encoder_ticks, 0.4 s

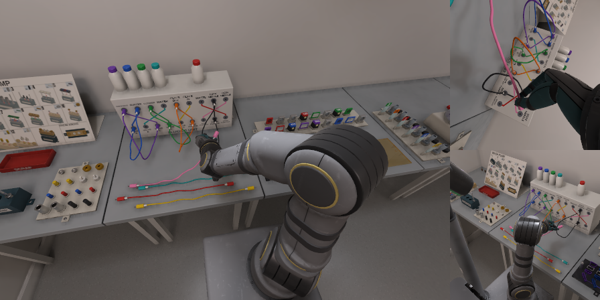R joints 38 7 67 139 46 -38 -105, 485 110 162, 67 -54 -51, 63 78 1, 0, tips 13 29 106, 14 44 106, 6 37 57. Torso joints 569. Base. Head -10 51. Camera 14 146 675, 62 -11 -78, -17 -98 0
2484,2128,2809,3624,2574,1618,854,0,13,29,106,14,44,106,6,37,57,569,0,0,2048,1934,2628

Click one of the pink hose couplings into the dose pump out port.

2478,2339,2699,3431,2346,1832,710,1,14,40,103,16,35,103,6,37,56,568,0,0,2048,1934,2627
